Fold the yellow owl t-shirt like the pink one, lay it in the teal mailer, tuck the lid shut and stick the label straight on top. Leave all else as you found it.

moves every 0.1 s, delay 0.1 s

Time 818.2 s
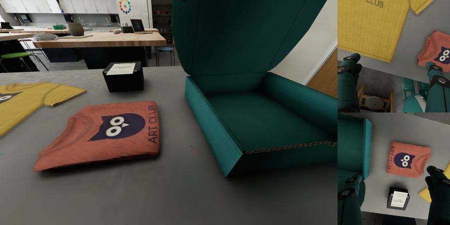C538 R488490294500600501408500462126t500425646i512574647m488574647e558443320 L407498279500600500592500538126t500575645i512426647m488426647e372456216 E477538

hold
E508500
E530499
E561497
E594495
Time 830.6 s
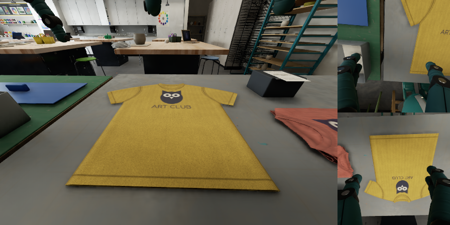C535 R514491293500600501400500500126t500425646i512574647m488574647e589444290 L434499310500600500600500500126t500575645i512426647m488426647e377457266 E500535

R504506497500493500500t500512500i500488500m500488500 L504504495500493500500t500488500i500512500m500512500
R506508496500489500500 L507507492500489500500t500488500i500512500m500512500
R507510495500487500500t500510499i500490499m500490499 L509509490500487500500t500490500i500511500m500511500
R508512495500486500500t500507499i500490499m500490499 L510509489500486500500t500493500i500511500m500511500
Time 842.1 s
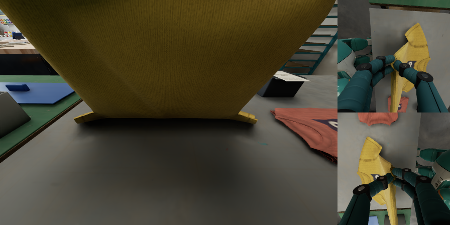C535 R536480285500600499499499400000t500491645i512505646m488504645e608441278 L462480286500600499501501600000t500507645i512494646m488493646e391442278 E500535

R501472499504500500500 L500472499504500500500e500473490
R500471498504500500500e499477492 L500471498504500500500
R500472498504500500500e498474490 L500472497504500500500
R500471498505500500500e499478492 L500472498505500500500e501478491
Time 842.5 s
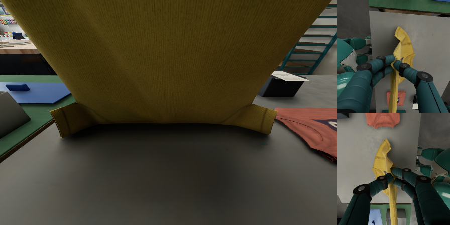C535 R536469284500600505499505400000t500491645i512505646m488504645e608435276 L462469286500600504501496600000t500507645i512494646m488493646e391434275 E500535

R500472498505500500500e498481492 L500472498505500500500e502477488
R500472497505500500500e499477488 L500471497505500500500e502478488
R500473496505500500500e498480489 L499473495505500500500e501481488
R500471494506500500500e498478487 L500471494506500500500e502480487
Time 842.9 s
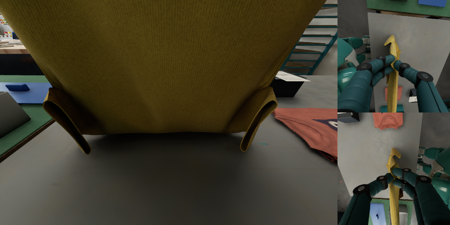C535 R537457283500599512499512401000t500491645i512505646m488504645e607425271 L462457284500599512501488599000t500507645i512494646m488493646e392425271 E500535

R500473493505500500500e499479485 L500473493506500500500e502481487
R500472492506500500500e498481487 L500473492506500500500e502481486
R500473491506500500500e497483488 L500472491506500500500e502483487
R500473491506500500500e498481485 L500473491506499500500e503482486
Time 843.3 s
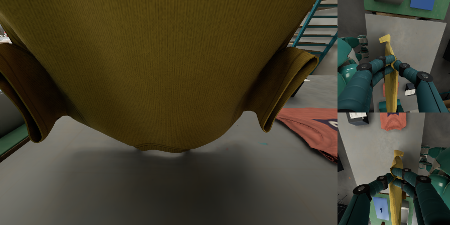C535 R536443280500598522499522402000t500491645i512505646m488504645e606414264 L462443281501598522502478598000t500507645i512495646m488493646e393414263 E500535

R500473491505500500500e497482486 L499474491505499500500e502482484
R500474490505500500500 L500473490505500500500
R500481492505500500500 L500480492504500500500
R500485494 L500486494503500500500
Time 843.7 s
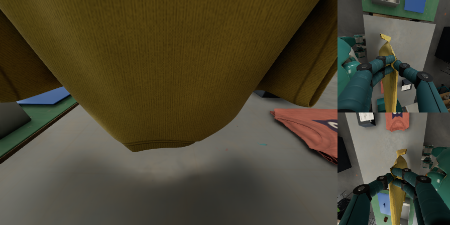C535 R536434276500596529499529404000t500491645i512505646m488504645e605409260 L462434277501596529501471596000t500507645i512495646m488493646e394409259 E500535

R500492497 L500492497502500500500
R500498499501500499500
R500500500 L500500500
R500500500500500500500
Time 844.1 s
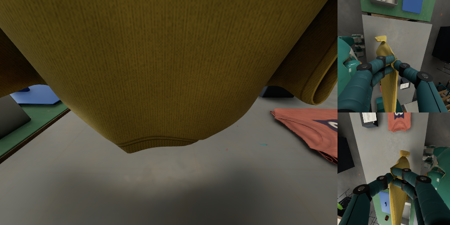C535 R536431275501595531499531405000t500491645i512505646m488504645e604408259 L462431276501595531501469595000t500507645i512495646m488493646e395408258 E500535

hold
hold
hold
hold
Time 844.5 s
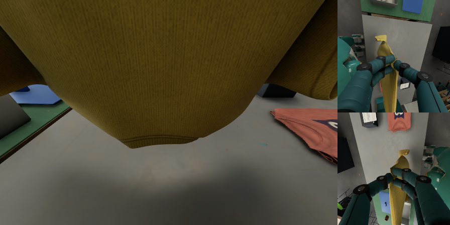C535 R536431275500595531499531405000t500491645i512505646m488504645e604408259 L462431276501595531501469595000t500507645i512495646m488493646e395408258 E500535

hold
hold
hold
hold
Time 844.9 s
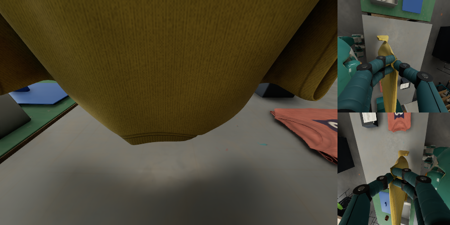C535 R536431275500595531499531405000t500491645i512505646m488504645e604408259 L462431276501595531501469595000t500507645i512495646m488493646e395408258 E500535

hold
hold
hold
hold
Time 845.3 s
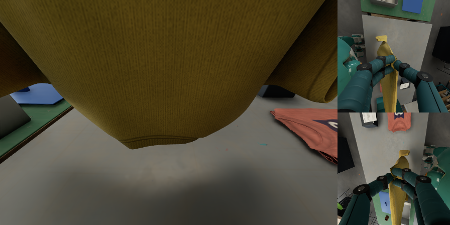C535 R536431275500595531499531405000t500491645i512505646m488504645e604408259 L462431276501595531501469595000t500507645i512495646m488493646e395408258 E500535

hold
hold
hold
hold
hold
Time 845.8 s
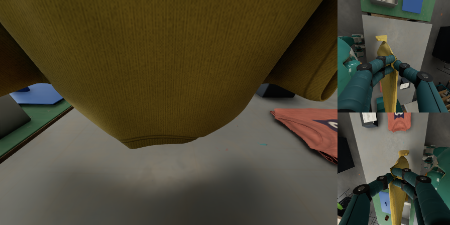C535 R536431275500595531499531405000t500491645i512505646m488504645e604408259 L462431276501595531501469595000t500507645i512495646m488493646e395408258 E500535

hold
hold
R500500499 L500500499
R500502494 L500502494
R500506487499500500500 L500505487499500500500
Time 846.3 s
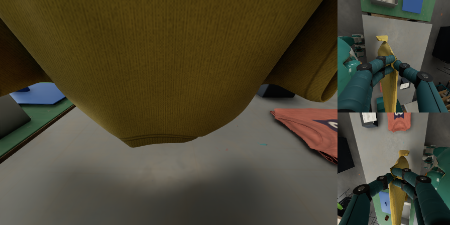C535 R536431275500595531499531405000t500491645i512505646m488504645e604408259 L462431276501595531501469595000t500507645i512495646m488493646e395408258 E500535

R500511481498500500500 L499511481498500500500
R500517479498500500500 L499517479498500500500
R500523486498500500500e507504496 L499524486498500500500
R500528497497500500500e507507499 L500528497497500500500e493508500
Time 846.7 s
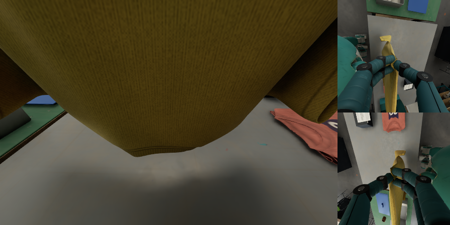C535 R536437267500596529499529404000t500491645i512505646m488504645e605408258 L462437268501596529501471596000t500507645i512495646m488493646e393408256 E500535

R500527508 L500527508497500500500e494509503
R500523516498500500500 L500523516e495509505
R501519522 L500519522
R501516526 L500516526
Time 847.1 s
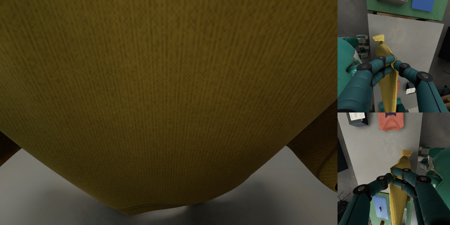C535 R536448271501597526499526403000t500491645i512505646m488504645e608411259 L462448272500597526501474597000t500507645i512495646m488493646e391412257 E500535

R501516527 L500516527
R500517526 L500517526
R500519524 L500519525
R501520523 L500520524
